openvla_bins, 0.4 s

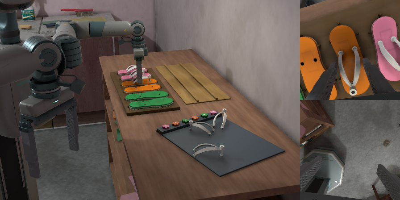R -227 139 995, 3 92 38, -49 35 -80, 128. L -53 -109 2109, 3 92 38, -6 -38 92, 61. Base. Camera 753, -3 -92 -38

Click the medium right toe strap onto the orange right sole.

128 128 128 128 128 128 255 129 110 117 128 128 128 121 128 128 128
